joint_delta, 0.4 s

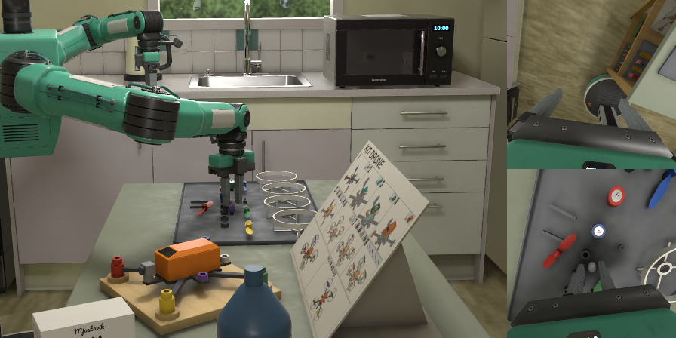R joints 83 54 -95 109 -98 81 -59, 545 -276 819, 0 0 -100, 91 42 -1, 27. L joints 108 65 -90 130 106 -97 66, 417 277 1023, 0 0 -100, 0 -100 0, 110. Torso joints 564. Base. Camera 158 -2013 1341, 24 94 -24, 97 -25 -1

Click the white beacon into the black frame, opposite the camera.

R497498500497500498501473 B500500500
